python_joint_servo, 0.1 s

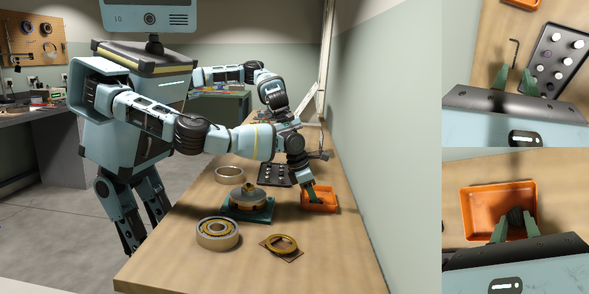R joints 89 5 -79 46 -121 60 26, 692 -42 26, 41 14 -90, 32 -95 -1, 34. L joints 117 38 -111 98 -106 60 -6, 579 185 113, 39 -5 -92, -88 -30 -36, 30. Torso joints 469. Base. Camera 773 -982 478, -38 87 -30, 92 40 0
right.servo_j([1.562, 0.081, -1.376, 0.807, -2.104, 1.052, 0.450])
right.gripper.move(0.034)
left.servo_j([2.041, 0.655, -1.942, 1.715, -1.852, 1.047, -0.106])
left.gripper.move(0.030)
torso.move(0.469)
base.move(0.000, 0.000, 0.000)

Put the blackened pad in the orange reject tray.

right.servo_j([1.561, 0.082, -1.376, 0.807, -2.105, 1.050, 0.450])
right.gripper.move(0.043)
